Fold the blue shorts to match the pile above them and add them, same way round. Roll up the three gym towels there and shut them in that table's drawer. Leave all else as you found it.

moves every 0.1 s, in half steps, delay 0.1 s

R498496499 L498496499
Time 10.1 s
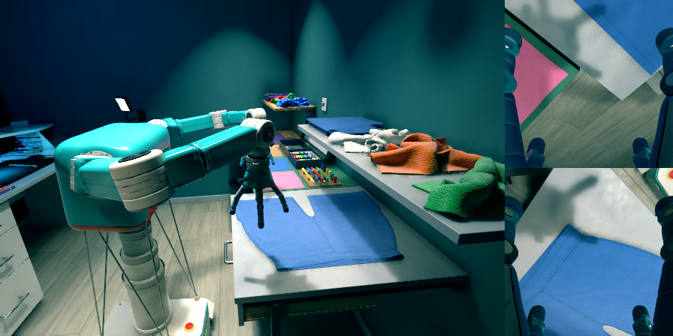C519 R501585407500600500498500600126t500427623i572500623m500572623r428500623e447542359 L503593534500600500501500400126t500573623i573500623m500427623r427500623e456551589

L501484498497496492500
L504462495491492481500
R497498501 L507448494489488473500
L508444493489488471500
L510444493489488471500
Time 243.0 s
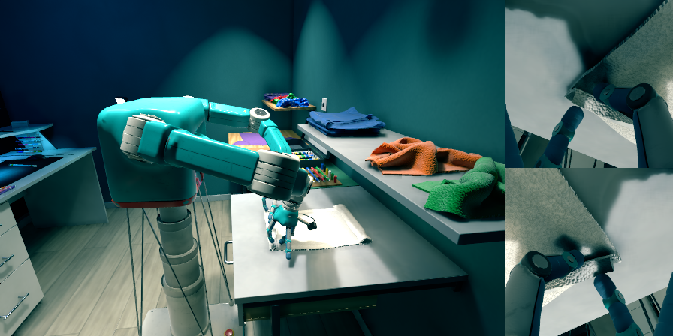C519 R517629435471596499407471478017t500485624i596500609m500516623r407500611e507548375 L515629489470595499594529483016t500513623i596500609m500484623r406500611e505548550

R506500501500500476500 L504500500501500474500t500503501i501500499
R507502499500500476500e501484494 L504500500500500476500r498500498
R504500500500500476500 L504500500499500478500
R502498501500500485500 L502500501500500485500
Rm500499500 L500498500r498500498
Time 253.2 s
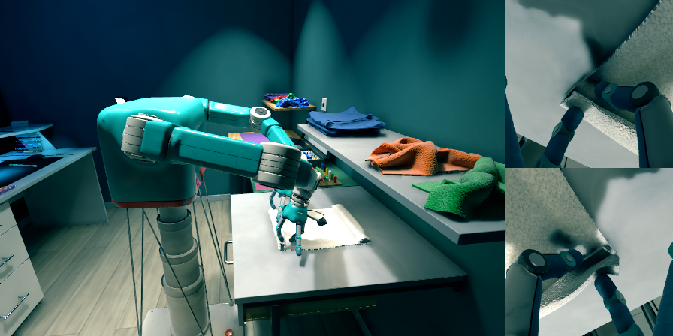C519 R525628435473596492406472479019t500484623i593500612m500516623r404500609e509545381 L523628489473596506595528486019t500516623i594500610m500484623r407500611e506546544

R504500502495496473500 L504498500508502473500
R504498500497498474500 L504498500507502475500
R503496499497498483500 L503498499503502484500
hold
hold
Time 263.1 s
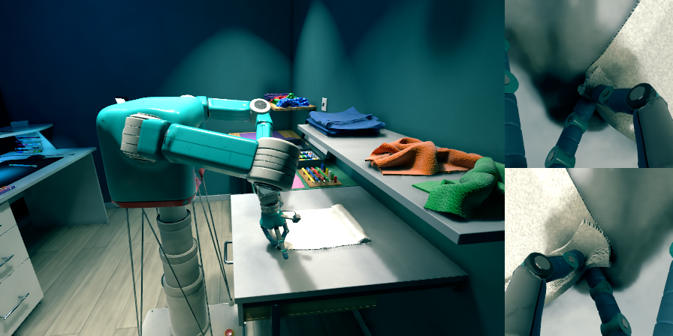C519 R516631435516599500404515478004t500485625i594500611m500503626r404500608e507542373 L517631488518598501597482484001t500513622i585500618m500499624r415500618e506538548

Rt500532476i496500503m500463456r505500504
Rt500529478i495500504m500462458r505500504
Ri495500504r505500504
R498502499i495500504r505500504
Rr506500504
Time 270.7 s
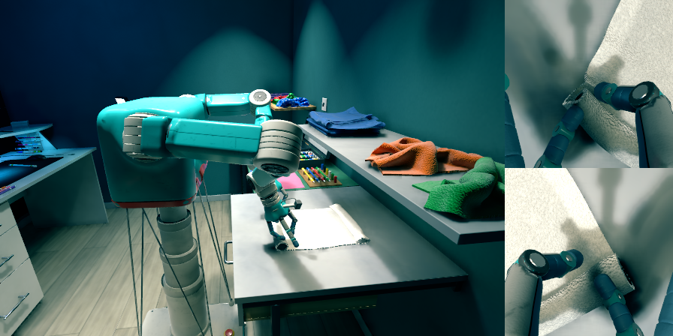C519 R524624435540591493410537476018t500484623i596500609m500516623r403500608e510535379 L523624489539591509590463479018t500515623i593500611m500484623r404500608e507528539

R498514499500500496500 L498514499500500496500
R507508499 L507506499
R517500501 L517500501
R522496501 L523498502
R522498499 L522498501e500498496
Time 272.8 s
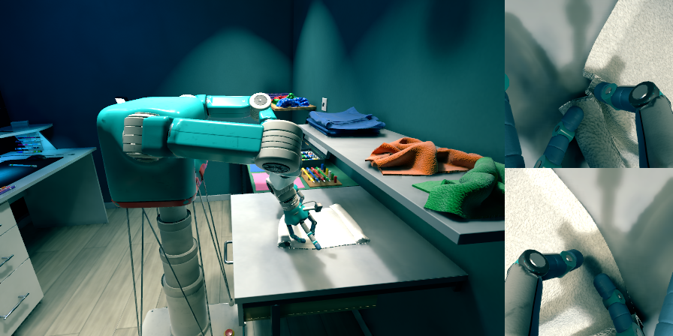C519 R541627435543590493412540476018t500484623i596500609m500515623r403500608e511535382 L540627489542590509589460479018t500515623i593500611m500484623r404500608e507531538

R497484496506498505500 L497502501492500503500
R497476496509498509500 L498504504488500503500
R496474498511500510500 L498504504488500503500
R492480498509500509500 L494502504489500504500
R481488498505498509500 L486500502491500505500
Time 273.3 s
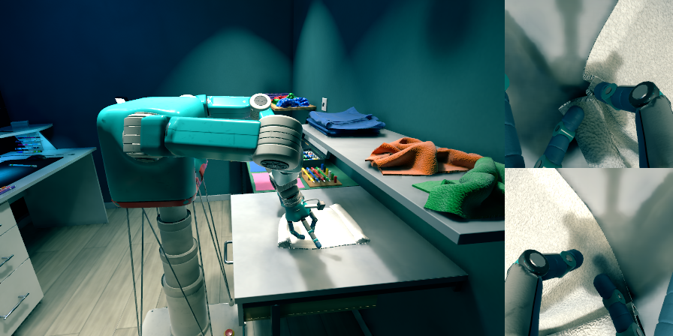C519 R540623434537593500409536478018t500484623i596500609m500515623r403500608e510532377 L540628489540592501590461483017t500515623i593500611m500485623r404500608e507532543

R471492500500500509500 L480500504493500506500
R469492501501500507500 L479498503496500505500m500498501
R470494499501500507500 L479498503496500505500e499494511
R470494499498500508500 L479498503496500505500m500497502e499494511
R471494500498500508500 L479498503496500505500e499498513
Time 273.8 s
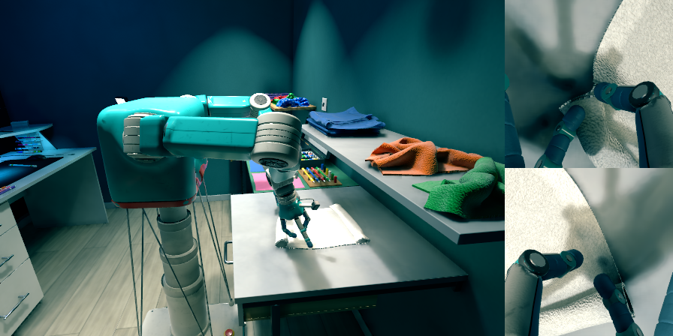C519 R533622434530595501407529478018t500484623i596500609m500515623r403500608e509530375 L535629490535593496592464485016t500515623i593500611m500486622r404500608e507532547

R475496502499500506500 L479498501498500504500m500496502e499498506
R476500500499500506500 L479498501500500504500
R474500499501500507500 L480498500499500506500
R475498502501500507500 L482498500499500506500m500496501
R475500502499500506500 L479500501500500504500
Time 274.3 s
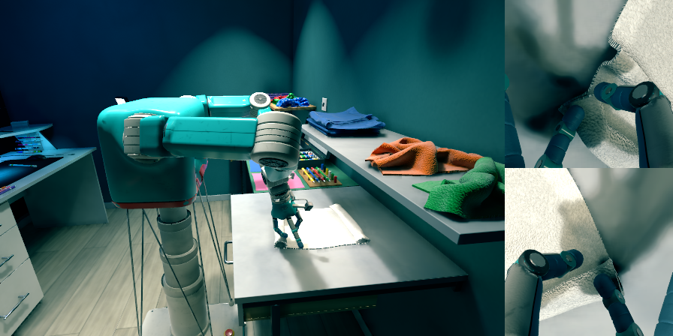C519 R526622434523597501405523478018t500484623i596500609m500515623r403500608e509529374 L530629490531595494594469486017t500515623i593500611m500485623r404500608e507531549

R475500502499500506500 L479500501500500504500m500496501
R475500502499500506500 L480498500499500506500
R481500502499500506500 L483498499
R489500499 L491498500501502503500
hold
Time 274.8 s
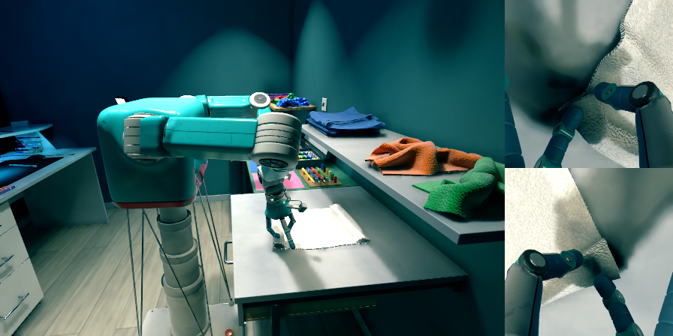C519 R520623435517598500404517478018t500484623i596500609m500515623r403500608e509530374 L525629490527596494595473485018t500515623i593500611m500484623r404500608e507531550

L500498500500500500500
hold
R497496501t500497500m500504500 L496498500t500504500m500493501
R496496500 L491498500m500492501
R493498501 L487498500500498500500m500492501
R491498500 L484498501
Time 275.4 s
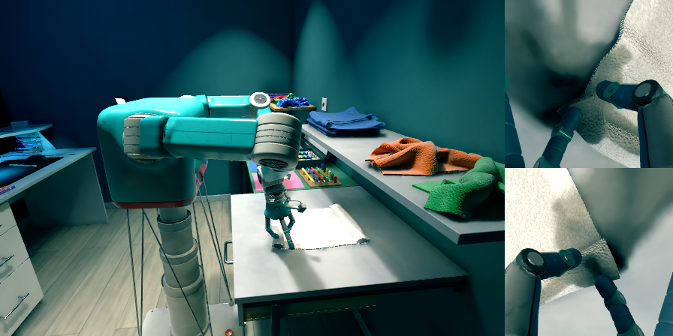C519 R520623435517598500404517478022t500482623i596500609m500518623r403500608e509530374 L524629491526596494595473485023t500518623i593500611m500482623r404500608e507531550

R491498500 L485494500
R491500500501500498500 L489486499501500503500
R489500499 L495478497501500507500
R489500499501500498500 L496476498503500508500m500498501e500478496
R489502499499500497500 L493482497504500506500m500503500e501480489
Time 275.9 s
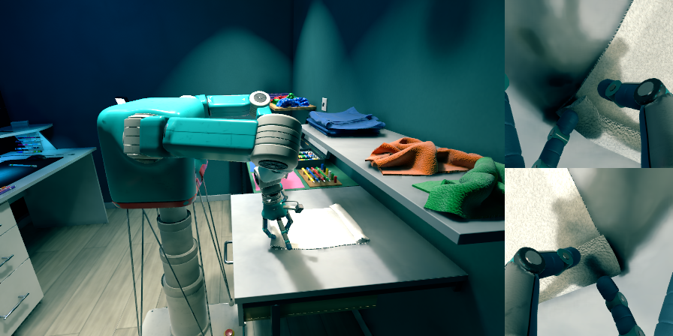C519 R518623435518598501404518478025t500481623i596500609m500519623r403500608e509531374 L521627490523597495596476486029t500519623i593500611m500477624r404500608e507530550

R488504501499500497500 L484492492505500503500m500504499
R488506501501500498500 L477498492506500501500m500504499
R490504502501500498500 L476500491507500499500
R490506502500500496500 L479504492505500498500
R493510501500500496500 L486510496504500497500
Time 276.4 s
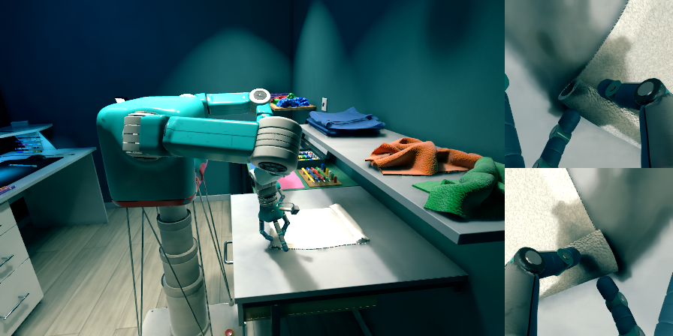C519 R515625435520598501404520478025t500481623i596500609m500519623r403500608e509532375 L517625489521598500597479485026t500519623i593500611m500480623r404500608e507527546

R496514500500500496500 L494514499502500496500
R498516499500500496500 L496516498500500496500
R497516501500500496500 L496516498500500496500
R496514500500500496500 L496516500500500496500
R496512500502500496500 L497512501500500496500
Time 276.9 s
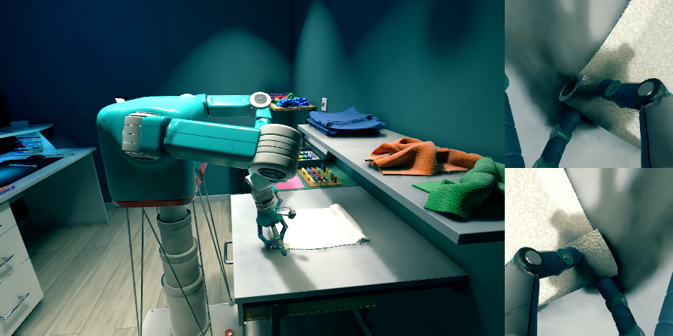C519 R515629435524597500405524478025t500481623i596500609m500519623r403500608e509536376 L515629488524597501596476484026t500519623i593500611m500480623r404500608e507531543

hold
hold
hold
Rt500504500m500499501 Lt500498500m500503500
Rt500505500m500497501 Lt500496500m500505500
R500500500t500505500m500496501 L500500500
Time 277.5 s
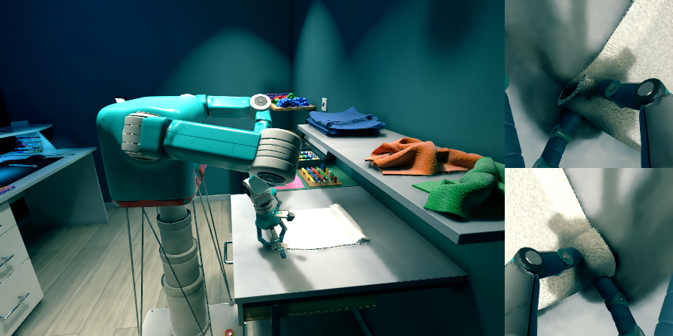C519 R514631435525597501406525478022t500482623i596500609m500518623r403500608e509538376 L515631488526597501595474484025t500519623i593500611m500481623r404500608e507533543

Rt500505500m500496500 L500502500t500496500m500505500
Rt500505500m500495500 Lt500496500m500505500
R500500500t500505500 L500502500t500495500m500505500
Rt500506500m500496501 Lt500494500m500506500
Rt500506499m500496500 Lt500494500m500506500
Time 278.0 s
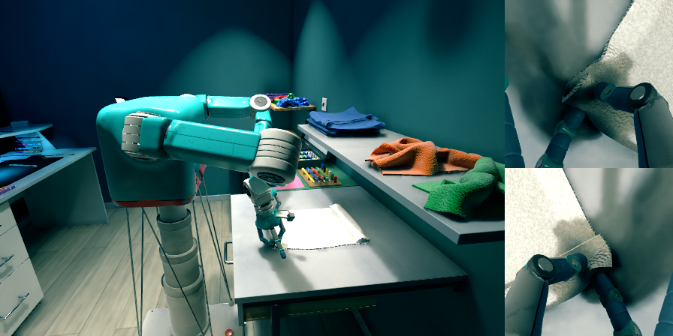C519 R514631435526597501406525478008t500489624i596500609m500511623r403500608e509538376 L515631488526597501595474484015t500515624i593500611m500487623r404500608e507533543

R500500500t500506499m500495500 Lt500497498m500502499
R500502500t500507499m500494500 Lt500485492i502500498m500517490r502500502
Rt500507496m500492496 L499502502t500474484i499500500m500531477r505500504
R500500500t500520487i498500502m500476483r503500502 Lt500468476i497500503m500538465r505500504
Rt500530477i496500504m500464468r505500505 Lt500470477i496500503m500534468r505500504
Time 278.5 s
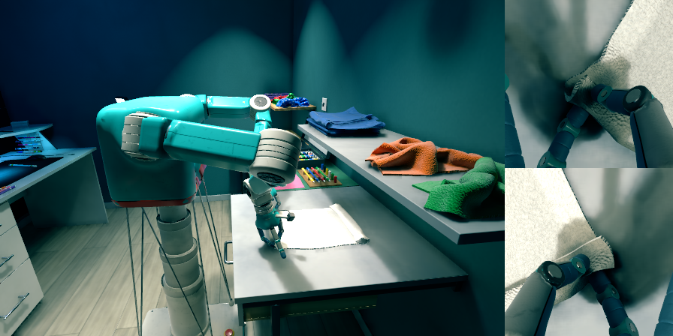C519 R514631435526597501406525478004t500492625i596500609m500509625r403500608e509538376 L516632488526596501595474484005t500512624i592500612m500493621r405500610e507533543

R498500499t500532474i493500506m500461462r505500504 Li496500503r505500504
Ri494500505r505500504 L497502501i496500503m500533469r505500504
R498500499i494500504r505500504 Li496500503r506500504
Ri495500503r505500504 Lr506500504
R498502499i496500503r506500504 Lr506500504
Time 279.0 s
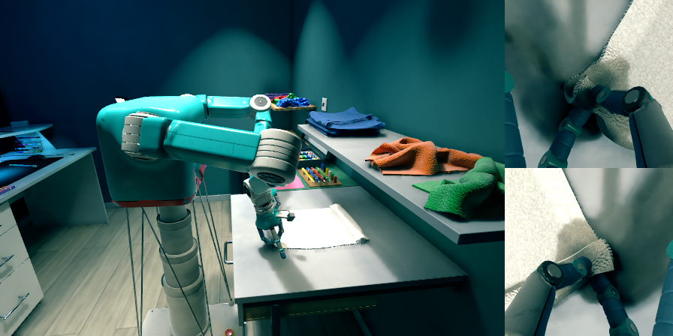C519 R514631435526597501406525478001t500494624i588500615m500508623r410500614e509538376 L516632488527596501595474484003t500511623i586500617m500494621r412500615e507533543

Ri494500503r506500504 Lr506500504
Ri495500503
Ri497500502r504500503 Lr505500503
Ri496500502
Ri497500501r501500501
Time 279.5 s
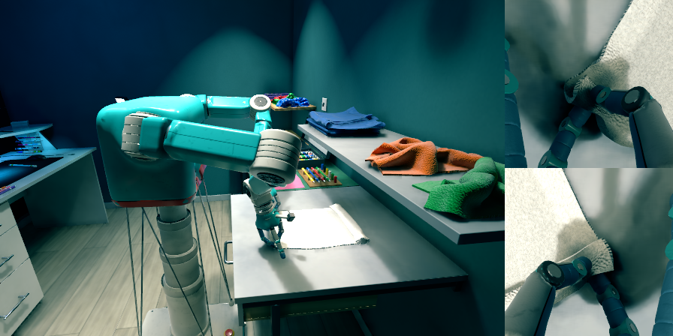C519 R514631435526597501406525478000t500494624i582500619m500508623r416500618e509539376 L516632488527596501595474484003t500511623i584500618m500494621r415500617e507533543

Ri499500500r499500499
Ri498500501
Ri497500501 Lr504500502
hold
Lr504500502
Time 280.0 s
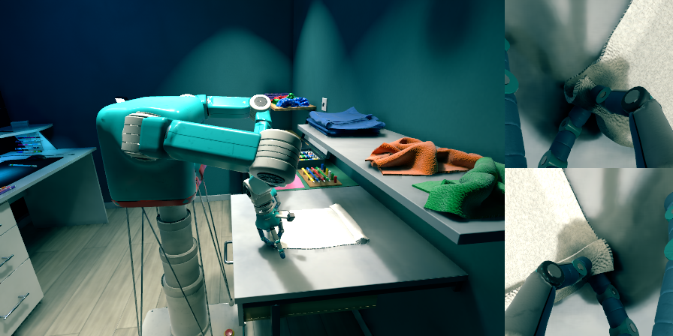C519 R514631435526597501406525478000t500494624i577500621m500508623r419500620e509539376 L516632488527596500595474484003t500511623i584500618m500494621r416500618e507533543

Lr505500503
Lr506500503
hold
R498500499 L497502501501500503500
R494494499498502508500 L492496503502502510500r505500503
R487488499498504519500 L485490504502504519500r506500503
R484484497498506523500 L483484503502506523500
R484480497498506523500 L484480501502506525500
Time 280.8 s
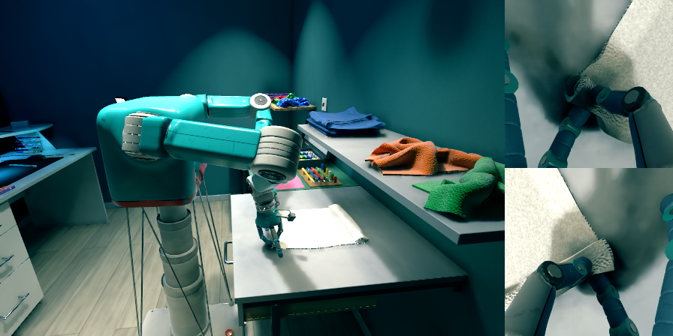C519 R512630435517599500403517480000t500494624i575500622m500508623r420500620e509537376 L513630488517599501597483482003t500510623i584500618m500494621r422500621e507532544

R484482497500504524500 L482480500499504526500
R482482496501502527500 L479482501500502529500m500534468
R481482498500500529500 L481482502500500529500
R481482498500500529500 L481482502500500529500
R481482498500500529500 L481484502502500529500
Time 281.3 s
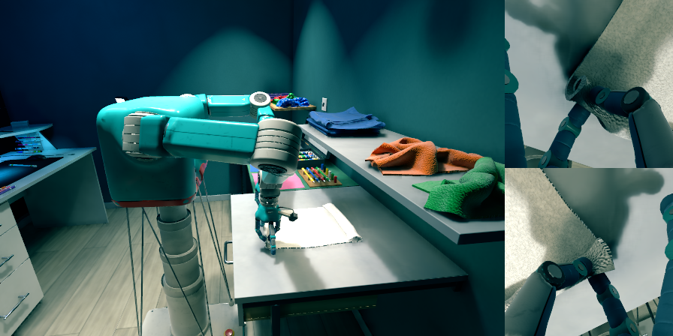C519 R507626435492600500402492482000t500495624i575500622m500508624r420500620e509533375 L508626489491600500597508479003t500510623i584500618m500493622r423500621e507531547

R482484496499500530500 L483484503502500529500
R495490497498500532500 L495490502501500531500
R510498498499500535500 L510498502502500534500m500535467
R516502499500500538500 L516504503503500537500
R517504497501500536500 L519504502501500536500
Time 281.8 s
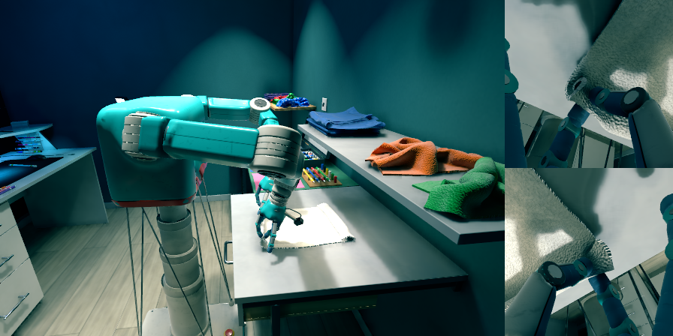C519 R506623434462593500409463483000t500495624i575500622m500509624r420500620e508536375 L506624489462592501590538479003t500509623i584500618m500493622r423500621e506537548

R515508496500500529500m500460461 L517506501500500529500
R514512498499498522500 L516512503501500521500
R514514498498498519500 L516514503502500519500m500536466
R514514498499500517500 L514514502501500516500
R516510499499500506500 L516510503502500505500t500473479
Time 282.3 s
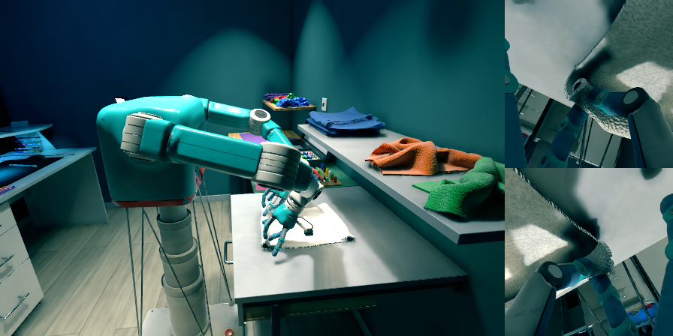C519 R510626434441581501420442482000t500495623i575500622m500509624r420500620e509545380 L511626489440580501578559479003t500509622i584500618m500492623r423500621e505548541

R517506497499500493500 L519506502502500492500
R519502498498500486500 L521504503502500486500
R519502498498500486500e505486503 L519502502502500486500
R512502497 L512500503502500490500
R504500497500500496500 L505500503
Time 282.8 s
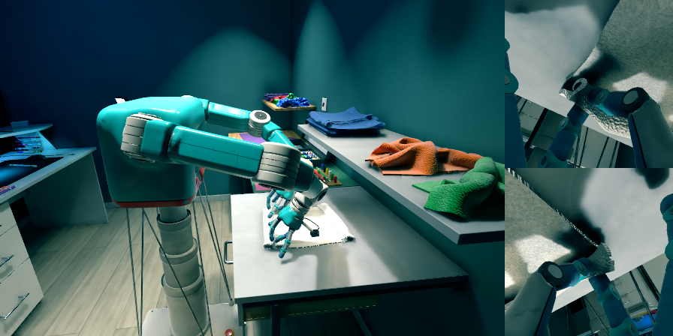C519 R515628435446584501417447482000t500495623i575500622m500509624r420500620e509546382 L516628489445584501582554479003t500509622i584500618m500492623r424500621e505549539

R499498497
L499498502501500498500
L499498502
hold
R502502496 L502498501
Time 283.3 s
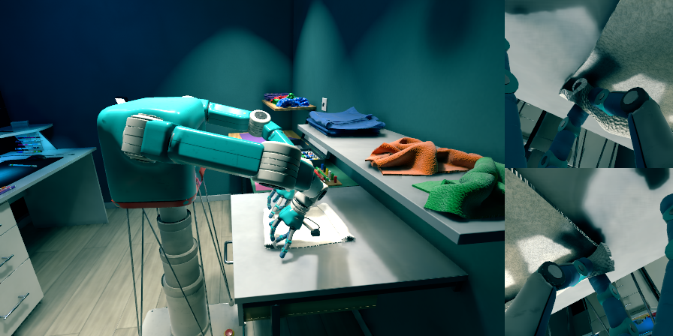C519 R515628435447585501417448482000t500495623i575500622m500509624r420500620e510545382 L516628489446584501582553479003t500509622i584500618m500492623r424500621e505549539

R504504495 L505500503
R506504496496498498500 L510500502502500496500
R508502497 L510500502
R511502496 L510500502502500496500
R511502496499500497500 L512500503503500495500
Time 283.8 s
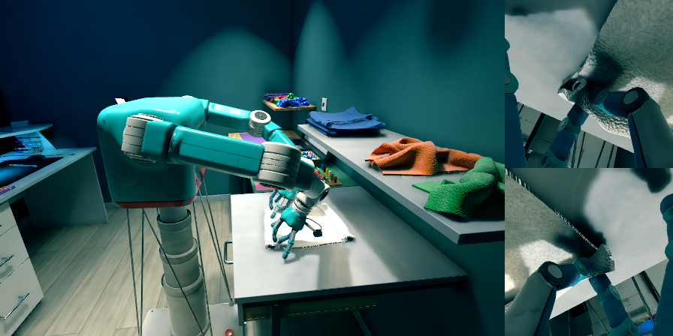C519 R518628434447585500416448482000t500495623i575500622m500509624r420500620e510546383 L518628489447585501583552479003t500509622i584500618m500492623r423500621e505549538

R511500496498500495500 L514500502501500494500
R511498496498500495500 L514498502501500494500
R508500497
L503498504
hold
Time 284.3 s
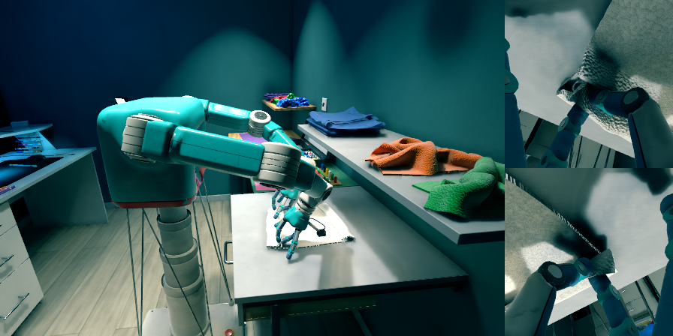C519 R520629434449586500415450482000t500495623i575500622m500509624r420500620e510546384 L521629489450587501585549479003t500509623i584500618m500492622r424500621e505549537

R497498496
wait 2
R502496496499500493500t500528477i501500500m500461464r498500499 L503496504502498492500t500474480i501500499m500534468
R504492497498500486500t500516487i508500496m500473479r491500494 L505494503502498486500t500484489i504500497m500523482r493500496
R504492497499500484500t500498497i512500494m500495494r486500490 L505492503502500486500t500500497i510500492m500503496r486500492
R504492497499500484500t500489500i516500490m500507499r489500492 L505492503503500484500t500507501i510500492m500491501r486500492
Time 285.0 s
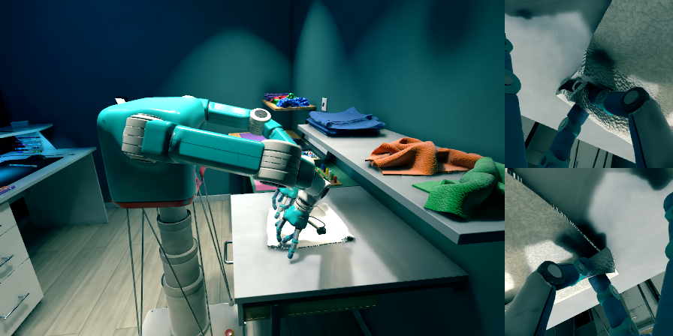C519 R521628435455589500412456482001t500494623i580500620m500509624r416500618e510545383 L522628489455589501588544480004t500510623i584500618m500492622r420500620e506547539

R506492496496500476500t500488500i513500491m500509499r494500495 L510492502504498478500t500507500m500490501r489500492
R509492500495500469500t500490501m500510501r497500497e502462492 L511492501504500469500t500506501m500490502r492500494
R511492501496500465500t500496500i505500496m500505501r496500496e504460497 L509492500504500464500t500502500m500496501r497500497
R509494500496498465500t500501500m500501501 L510494498503500466500r497500497
R506496501494498466500t500502500 L510494498504502467500m500501500r497500497e503458493
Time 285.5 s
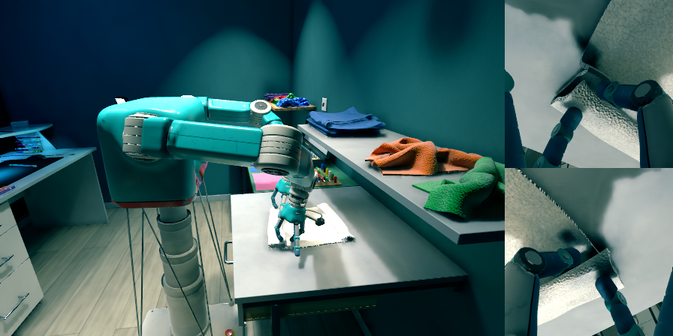C519 R524627434480598497404479483023t500482623i595500610m500518623r406500610e510536380 L525627489480598504596520481022t500517623i590500614m500482623r408500612e507539543

R508494502494500466500t500501500 L507494499505502465500r498500498
R508494502496498465500 L504494500505502465500r498500498
R506496501497498468500 L504494500504502469500
R503496499498500481500 L503496499500502480500
R500496500499500493500 L500498500r496500497
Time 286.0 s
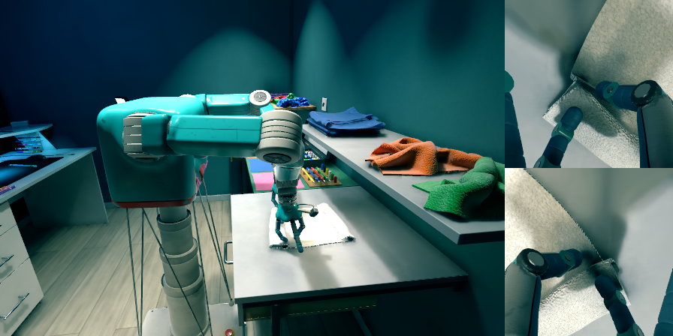C519 R527626434510599493402508482020t500483623i595500609m500517623r404500608e511530382 L528626489510599507597491479021t500517623i590500614m500483623r410500614e507528540

hold
hold
Lr497500497
Rt500498500m500502500 Lt500502500m500498500r497500497
R495490506506496501500 L495490502494502499500m500497500r497500497
R487482514513490500500t500498500m500502500 L489480506487504499500m500497500
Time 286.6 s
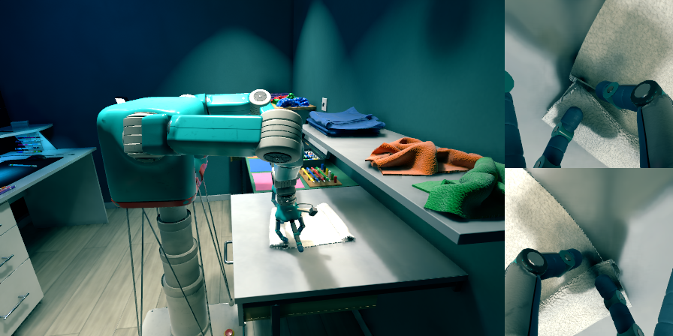C519 R528626434511599493402510482021t500483623i595500609m500517623r404500608e511530382 L529626489511599507597490479021t500517623i590500614m500483623r407500611e507528540

R475484510511492496500 L480482506488504497500
R464492505505496494500 L472490503494502495500
R458496500502500492500 L467496500499500493500
R456498499502500492500 L467498500502500492500m500501500
R456498499501500494500 L467498500501500494500
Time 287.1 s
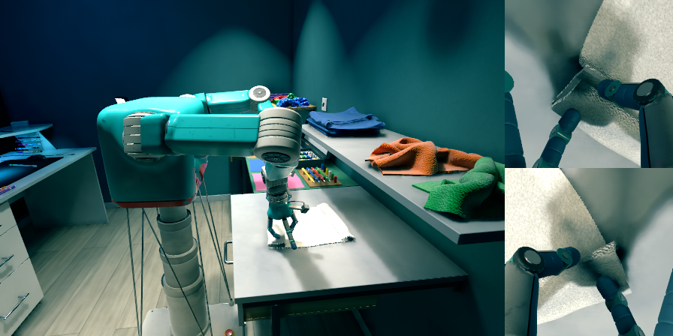C519 R521624436516599500404515478025t500481623i595500609m500519623r404500608e510528378 L523624490516599500596485478025t500519623i590500614m500480623r407500611e507524545

R458498500499500493500 L468498498499500493500
R471508500499500493500 L478508501499500493500
R487522500501500494500 L488522501501500494500e501516489
R496528500501500494500 L496530500501500494500e502520486
R498528499501500494500e501526507 L498528499499500493500
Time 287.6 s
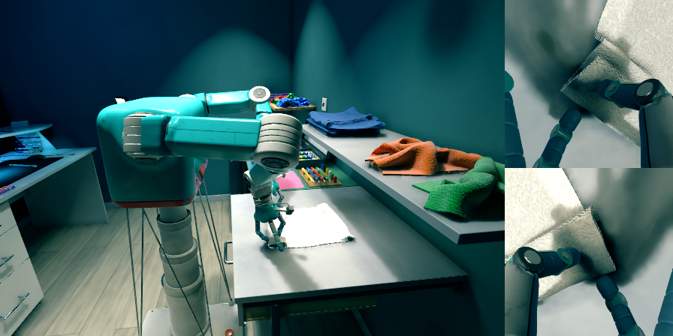C519 R512627436522598500405522478025t500481623i595500609m500519623r404500608e510532379 L517627490522598500595478478025t500519623i590500614m500481623r407500611e507525544

R496518500500500496500e501516507 L497516501500500496500
R497504501e500506504 L498504499
Re500502500
Lt500501501r496500497
Rt500502500m500499500 Lt500499501i506500494m500502500
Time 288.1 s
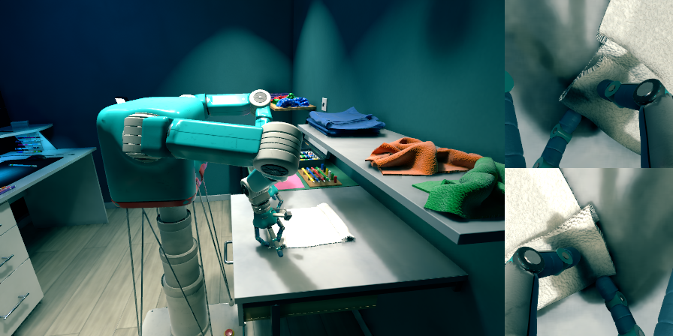C519 R512631436525597500406525478024t500481623i595500609m500518623r404500608e510536380 L517631490525597499594475478024t500519623i590500614m500481623r407500611e507528542

Rt500505500m500496500 Lt500496500m500505500r498500498
R500500500 L500500500t500495500
Rt500505500m500496500 Lt500494500m500505500
Rt500505500m500496500 Lt500494500m500505500
R500500500t500505500m500496501 L497500501t500499500m500506500
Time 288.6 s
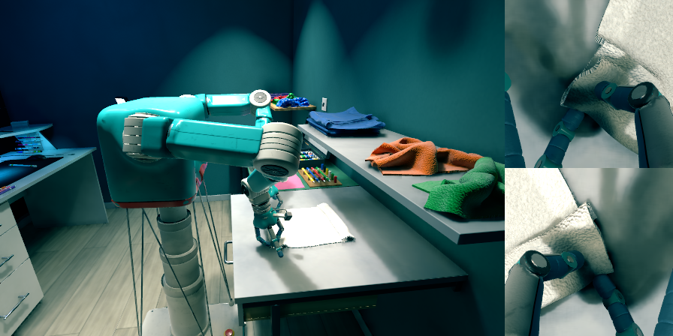C519 R512631436525597500406525478015t500486623i595500609m500514623r404500608e510536380 L517631490525597499594475478017t500516624i592500612m500485623r404500609e507528542

Rt500505500m500496500 L497502501t500499499m500506500
Rt500505500m500495500 Lm500507499
Rt500506500m500495500 Lm500508499
Rt500506499m500495500 Lm500508498
R498500499t500505499m500494500 Lm500509501
